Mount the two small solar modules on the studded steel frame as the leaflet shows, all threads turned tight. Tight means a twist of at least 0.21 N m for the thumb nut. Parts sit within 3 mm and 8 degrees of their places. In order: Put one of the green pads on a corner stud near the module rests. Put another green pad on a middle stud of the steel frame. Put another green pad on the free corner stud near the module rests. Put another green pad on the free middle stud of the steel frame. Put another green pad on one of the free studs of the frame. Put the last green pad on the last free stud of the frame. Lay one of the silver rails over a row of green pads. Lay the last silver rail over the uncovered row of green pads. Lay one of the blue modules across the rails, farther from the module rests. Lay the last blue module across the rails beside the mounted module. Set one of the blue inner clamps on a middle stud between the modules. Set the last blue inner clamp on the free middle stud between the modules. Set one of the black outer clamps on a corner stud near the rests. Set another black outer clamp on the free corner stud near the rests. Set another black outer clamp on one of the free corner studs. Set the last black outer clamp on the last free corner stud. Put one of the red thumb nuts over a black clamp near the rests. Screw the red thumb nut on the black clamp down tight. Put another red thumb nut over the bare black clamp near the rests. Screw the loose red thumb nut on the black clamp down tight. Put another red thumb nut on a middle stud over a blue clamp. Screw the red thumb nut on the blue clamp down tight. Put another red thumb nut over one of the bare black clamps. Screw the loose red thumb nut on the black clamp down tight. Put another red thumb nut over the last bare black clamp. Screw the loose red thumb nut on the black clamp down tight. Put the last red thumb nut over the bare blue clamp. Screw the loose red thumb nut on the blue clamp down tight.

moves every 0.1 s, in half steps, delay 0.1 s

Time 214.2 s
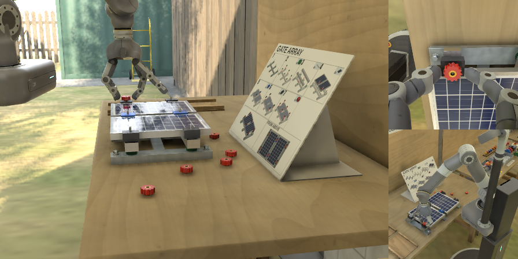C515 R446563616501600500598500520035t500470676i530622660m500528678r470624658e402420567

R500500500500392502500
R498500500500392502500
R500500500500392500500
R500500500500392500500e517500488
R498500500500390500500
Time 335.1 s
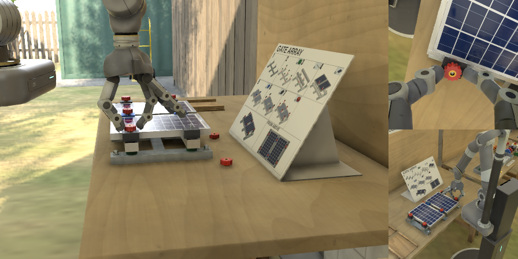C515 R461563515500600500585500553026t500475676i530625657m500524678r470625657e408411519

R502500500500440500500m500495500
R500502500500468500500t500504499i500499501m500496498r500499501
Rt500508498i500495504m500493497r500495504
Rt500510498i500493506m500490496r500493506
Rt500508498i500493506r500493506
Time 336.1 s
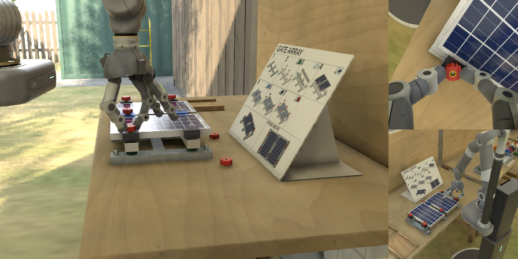C515 R461563515500600500581500559019t500477675i530610668m500520677r470611668e408411518

R500500500500600500500i500495503
R500500500500602500500i500494503r500496502
R500500500500602500500
R500500500500602498500
R500500500500600498500i500495502r500496502
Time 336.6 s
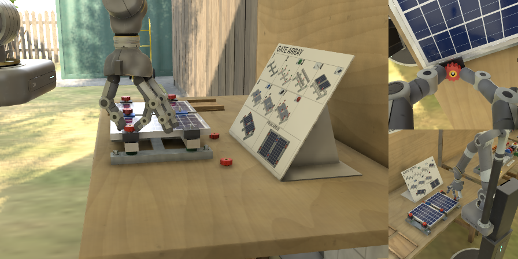C515 R461563515500600500594500467019t500477675i530601674m500520677r470603673e409411521

R500500500500600500500
R500502500500600500500i500495502r500496502
R500502500500602500500
R498502500500602500500r500497501
R498502500500604500500
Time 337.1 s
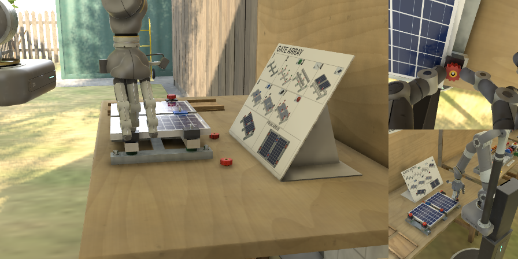C515 R461564515500600500525500403019t500478675i530595676m500520677r470598675e409411524

R498502500500606498500r500497501
R498502500500606500500
R498502500500604500500
R498502500500588500500
R498502500500568500500
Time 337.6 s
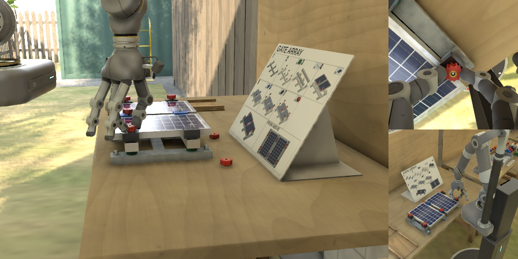C515 R461564515500600500433500426019t500477675i530595676m500520677r470595676e409411528

R500502500500540500500
hold
hold
R500500500t500520492m500470486
R500498500t500508497m500488496
Rt500499500m500501500
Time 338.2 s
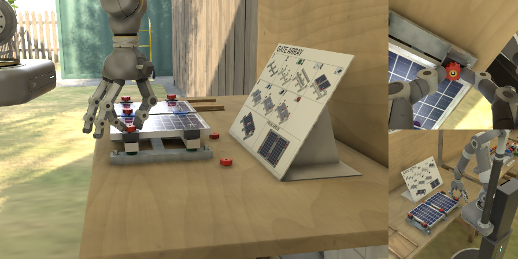C515 R461563515500600500418500443020t500477675i530595676m500520677r470595676e409411530

R500496498
R509486493500496500500t500499500m500501500
R524476485500488500500t500498500m500502500
R554472464500468500500t500494500i500507497m500506500r500507497
R587474445500450500500i500518490m500506500r500516491
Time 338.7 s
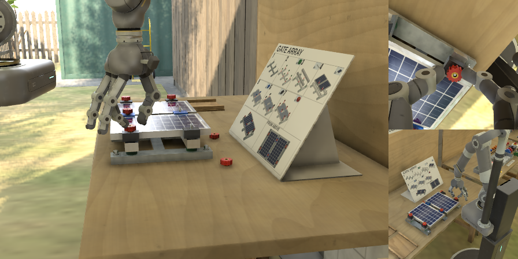C515 R465560513500600500422500437025t500474675i530595676m500523678r470595676e408411529

R611484446500438502500t500495500i500520488m500505500r500517490
R622500457500432500500i500518488r500516489
R623520478500430500500i500512491r500513490
R623536494500432498500i500509493r500510492
R620546508500438498500
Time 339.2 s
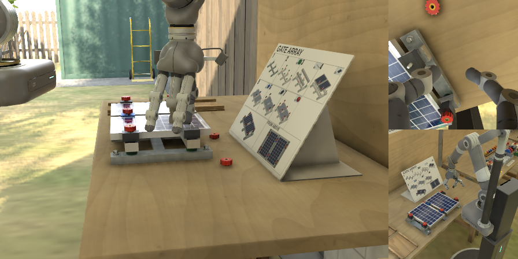C515 R496560502499600500473500404037t500469675i530620661m500529678r470618662e428419526

R609550516500444498500i500503497r500504498
R579540515500458496500r500503498
R547526511500474496500i500501499
R519510506
R506502505
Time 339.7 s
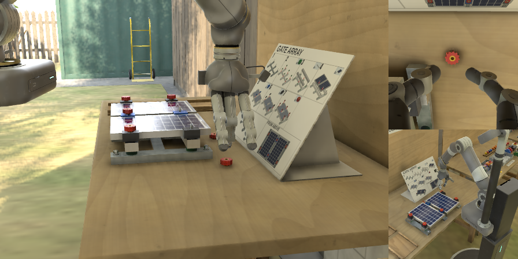C515 R518570505499600500513500401037t500469675i530624657m500529678r470624657e448434523

hold
hold
R500514500
R500528500
R500544500
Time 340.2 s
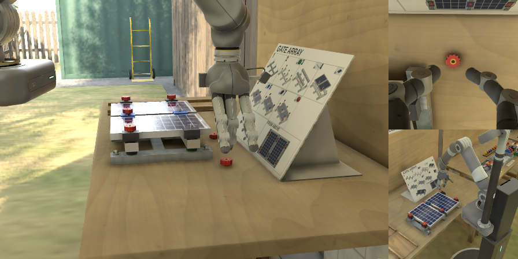C515 R518572505500600500513500401037t500469675i530624657m500529678r470624657e448434523

R500552498
R500544500
R500526500
R500512500
hold
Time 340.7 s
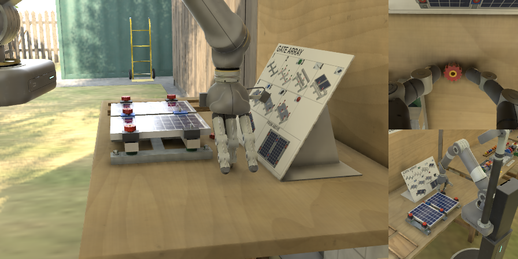C515 R518582505500600500512500401037t500469675i530624657m500529678r470624657e454440523

hold
Rt500503500m500496500
Rt500511500m500489500
Rt500502500i500498502m500496499r500499501
Rt500505499i500494505m500493498r500493506
Rt500504499i500493506m500494498
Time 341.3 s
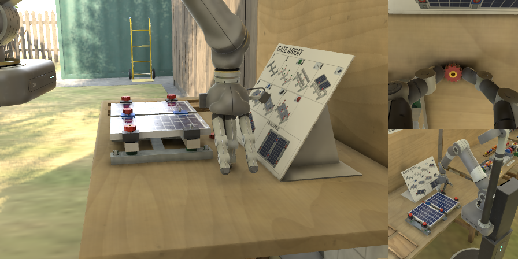C515 R518582505500600500512500401026t500474676i530624658m500523678r470624658e454440523

Rt500505499i500492506r500492506
Ri500492506r500492506
Ri500492506r500492506
Ri500492505m500494499r500492505
R500498500i500492505r500492505
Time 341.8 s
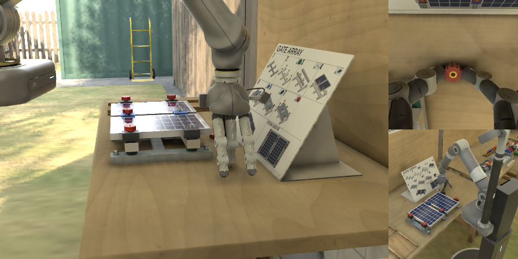C515 R518583505500600500512500401024t500475675i530611667m500522677r470611668e454440523

R500492500t500504499i500492505r500494504
R500484500500498500500i500493504m500493498r500494503
R498464500
R496446500498490500500
R481440504498456500500r500498501
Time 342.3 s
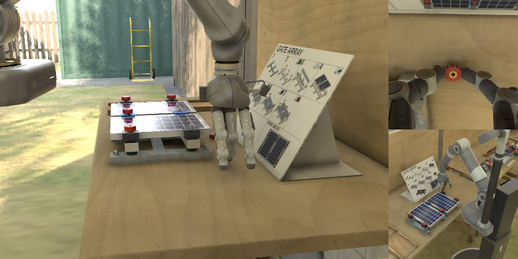C515 R518577505501600500514500401023t500475675i530601673m500522678r470601673e452438523

R467446508500420502500
R461458508500404502500
R461466508500400502500
R461470510500398502500
R461472510500398502500
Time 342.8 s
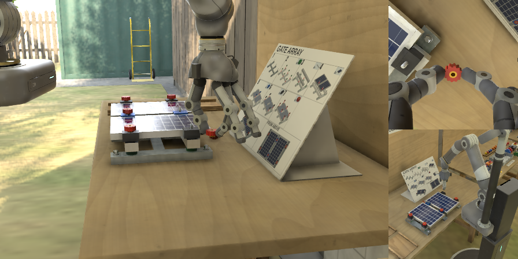C515 R509564507501600499581499442023t500475675i530601673m500522678r470600674e440427518

R463474510502398502500
R469476511502400502500
R475480511500400500500
R479482512500398500500
R483486512500398502500
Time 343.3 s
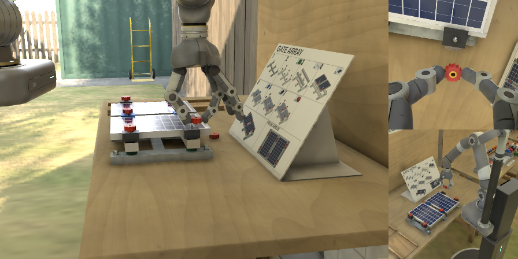C515 R500558510501600500593499536023t500475675i530601673m500522678r470600674e429420512

R485490512500400502500
R488492513500400502500
R492492513500400500500
R494496515500398500500
R496498516500398500500e497504475
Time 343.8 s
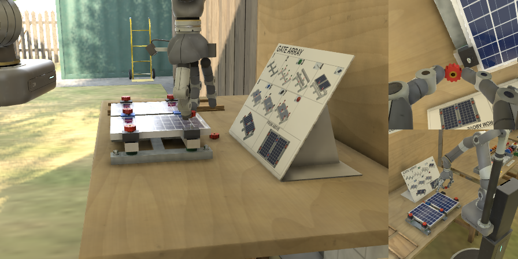C515 R497555514501600500522500597023t500475675i530601673m500522678r470600674e424418507

R498498514500398500500e501506474
R500498514500400500500e503506476
R502502516500400500500
R504504517500400500500
R506502515500404500500
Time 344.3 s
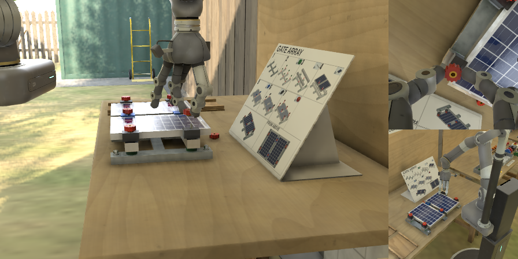C515 R497555518500600500431500572023t500475675i530601673m500522678r470600674e424420501

R505502513500412500500
R503502510500434500500
R503502506500460500500
R502502504500482500500
R500500500500496500500
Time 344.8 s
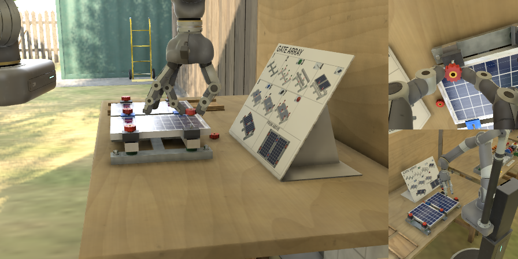C515 R498555521500600500402500518023t500475675i530601673m500522678r470600674e426422496

hold
R500500500500500500500
R500502500
R500514500
R500526498
R500530498
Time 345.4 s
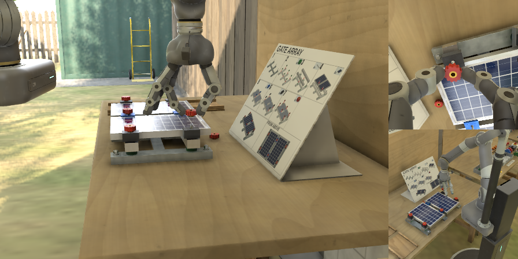C515 R498557521500600500401500517023t500475675i530601673m500522678r470600674e427423495

R500524500
R500520502
R500516500
R500510500
hold
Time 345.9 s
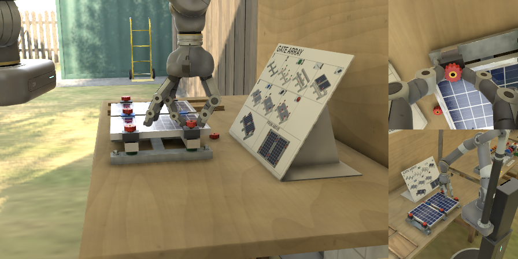C515 R498563520500600500401500517023t500475675i530601673m500522678r470600674e431426494

hold
R500504500500524500500t500507498i500498501m500491497r500499501
R498502502500554500500i500496502m500490497r500497501
R498502502500580500500i500495502r500496502
R500504502500600500500i500496502
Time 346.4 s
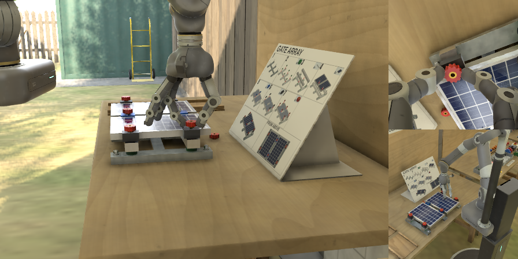C515 R498563521500600500407500536023t500475675i530599674m500521677r470599675e431425496

R500502502500610500500r500498501
R500502502500612500500
R500504502500612500500t500508498
R500502502500610500500
R500502500500610500500
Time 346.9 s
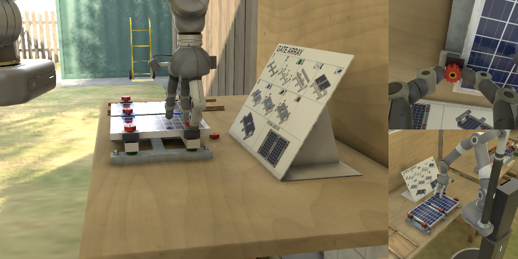C515 R498563521500600500482500598022t500475675i530595676m500521677r470595676e431423505

R502502500502612500500
R502502500502612500500
R500502500500610500500
R500502500500610500500
R500502500500612500500
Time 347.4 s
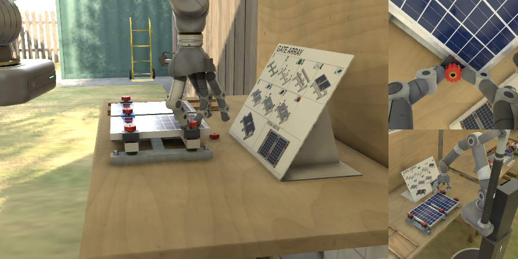C515 R498563521500600500577500564022t500476675i530595676m500521677r470595676e432421514

R500502500500610500500
R500502500500610500500
R500502498500610500500
R500502498500612500500
R500502500500612500500
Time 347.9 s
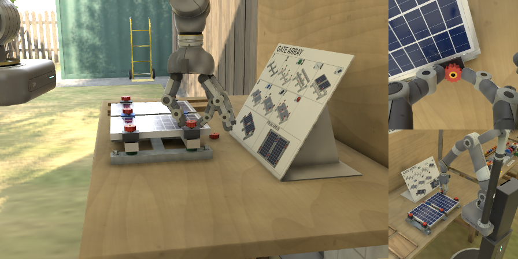C515 R498563521500600500594500465022t500476675i530595676m500521677r470595676e432421522

R498502500500614500500
R498502498500616500500
R498502500500616500500
R498502500500616500500
R498502500500616500500
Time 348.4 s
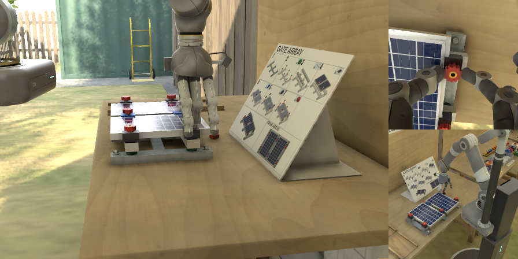C515 R498563521500600500512500401022t500476675i530595676m500522677r470595676e432422532

R498502500500616500500
R498502500500618500500
R498502502500618500500
R498502502500616500500
R498502502500608500500t500505499m500493498
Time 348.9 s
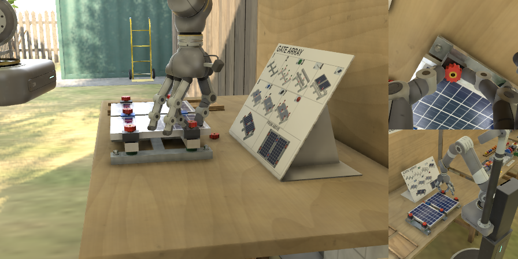C515 R498563521500600500416500446022t500476675i530595676m500521677r470595676e432424543

R498500502500588500500t500501500m500498500
R498498502500554500500t500499500m500501500
R498498502500500500500t500498500m500503500
R500500500500450500500t500497500m500504500
R500500500500414500500t500497500m500504500
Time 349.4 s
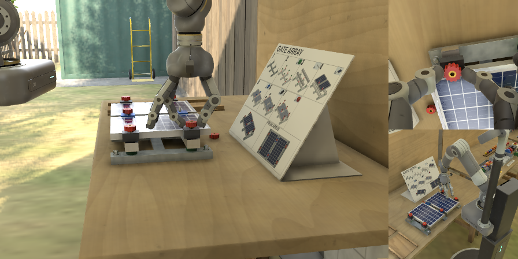C515 R498563521500600500400500502026t500473676i530595676m500523678r470595676e432426550

R500498498500392500500i500502499m500503500r500502499
R500498498500386500500i500515492m500502500r500515492
R502500500500386500500t500499500i500517491m500502500r500517491
R502500500500386500500i500516490r500516490
R500500500500386500500t500499500i500515489r500515489
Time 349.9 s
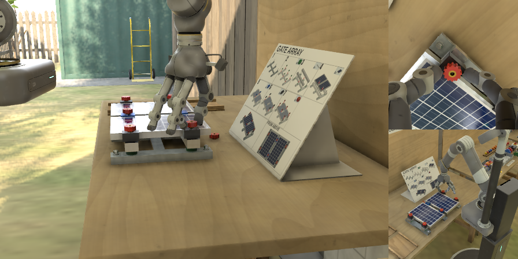C515 R498563521500600500443500418034t500470676i530607670m500527678r470607670e432423539

R500500498500386500500i500512490r500512490
R500500500500386500500
R502498500500388500500i500504496r500504496
R500500500500390502500
R500500500500392502500
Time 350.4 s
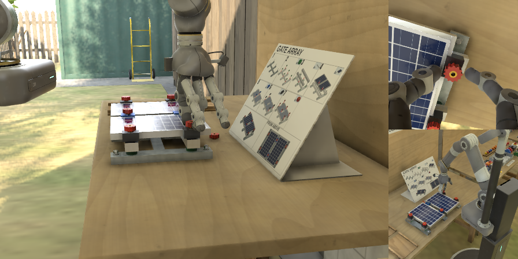C515 R498563521501600500548499412035t500470676i530623658m500528678r470623658e431421529

R500500500500392500500r500501500
R500500500500390500500i500501500
R498500500500392500500
R500500502500392500500
R500500502500392502500
